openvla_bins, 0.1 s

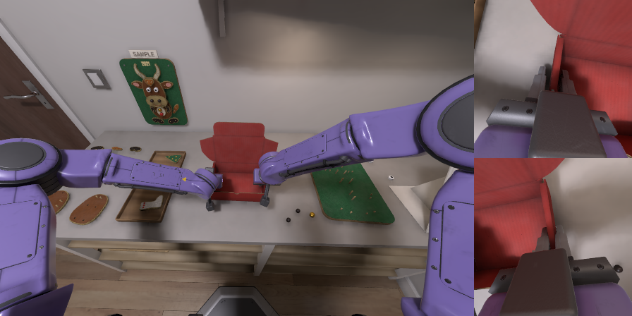R 107 100 642, 2 34 94, 100 3 -3, 13. L -102 85 674, -1 4 100, 100 7 1, 28. Base. Head 0 45. Camera 562, 0 -71 -71

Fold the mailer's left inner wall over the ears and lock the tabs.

128 128 128 128 128 128 0 127 128 128 128 128 128 75 128 128 128 128 128
